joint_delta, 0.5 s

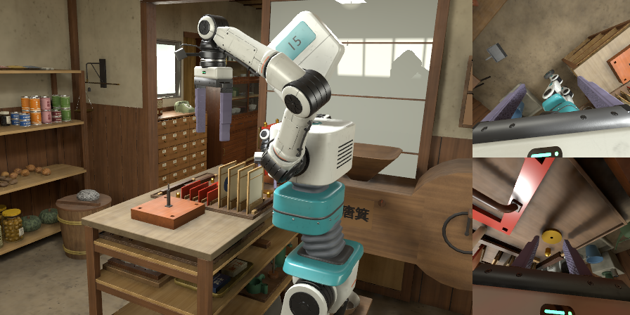R joints 97 68 -116 69 125 -90 54, 403 -435 38, -26 43 -87, -85 -53 0, 59. L joints 37 143 -1 104 -33 115 -111, 179 400 431, 0 0 -100, 87 -50 0, 128. Torso joints 394. Base. Camera -406 1291 604, 48 -85 -22, -86 -50 3

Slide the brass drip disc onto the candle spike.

R479491501486504513487459
